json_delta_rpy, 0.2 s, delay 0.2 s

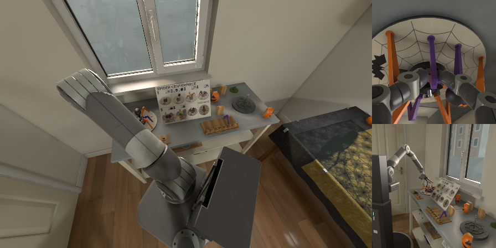R 643 -233 89, -5 -37 -93, 89 -45 13, 14, tips 0 -20 176, 30 123 159, 0 18 178, -30 121 161. Base. Head -63 53. Camera -26 90 829, 27 -54 -80, -89 -45 0

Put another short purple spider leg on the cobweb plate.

{"arm": {"position": {"x": -1.7, "y": -0.9, "z": 14.6}, "grip": 0.11, "ring": {"ring_x": 0.0, "ring_y": 1.6, "ring_z": -0.4}}}
